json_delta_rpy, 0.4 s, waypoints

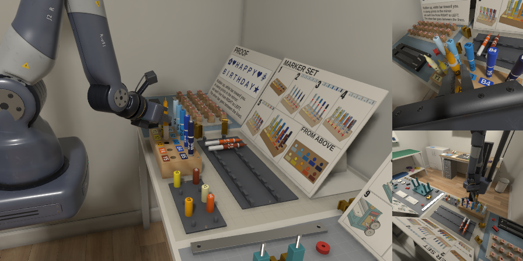R 394 125 130, 66 56 -51, 64 -77 0, 14. Base. Camera 247 -653 441, 27 87 -41, 96 -29 2

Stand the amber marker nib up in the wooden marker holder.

{"arm": {"position": {"x": -0.2, "y": -1.1, "z": -11.8}, "rotation": {"roll": 0.3, "pitch": -0.9, "yaw": 0.0}, "grip": 0.00}, "base": {"forward": 0.0, "left": -0.1, "turn_left": 0.0}}
